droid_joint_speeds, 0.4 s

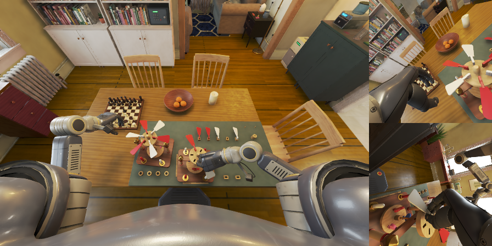R joints 95 54 -132 120 79 -50 -103, 260 -92 258, 39 27 -88, -50 86 5, 0, tips 15 38 124, 22 50 125, 4 52 124, -10 43 56, -22 42 51. L joints 99 34 -81 112 45 -77 -14, 414 340 318, 0 0 -100, -98 18 0, 36, tips 15 -21 125, 24 -72 126, 6 -72 125, -10 -40 66, -21 -39 60. Torso joints 775. Base. Head 0 58. Camera 100 0 871, 53 0 -85, 0 -100 0

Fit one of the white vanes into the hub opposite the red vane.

[-0.23, -0.06, 0.04, 0.15, -0.61, -0.11, 0.75, 1.00, -0.004, -0.019, 0.011, 0.000, 0.002, 0.003, 0.003, 0.007, 0.005, 0.000, 0.000, 0.000, -0.001, 0.002, -0.003, 0.00, 0.00, 0.00, 0.00, 0.00, 0.00, 0.00, 0.62, 0.000, 0.000, 0.000, 0.000, 0.000, 0.000, 0.000, 0.000, 0.000, 0.000, 0.000, 0.000, 0.000, 0.000, 0.000, 0.000, 0.000, 0.000, 0.000, 0.00, 0.00]
